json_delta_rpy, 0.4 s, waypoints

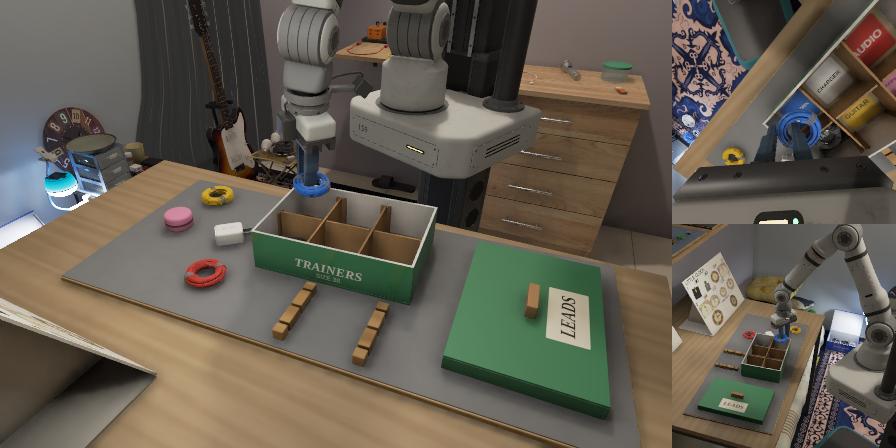R 452 117 113, -4 -13 -99, 27 95 -14, 20. Camera 858 672 456, -54 -64 -54, -76 65 -1

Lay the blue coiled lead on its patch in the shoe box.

{"arm": {"position": {"x": 1.2, "y": 0.2, "z": -40.2}, "rotation": {"roll": 0.0, "pitch": 0.0, "yaw": -1.0}, "grip": 0.16}}
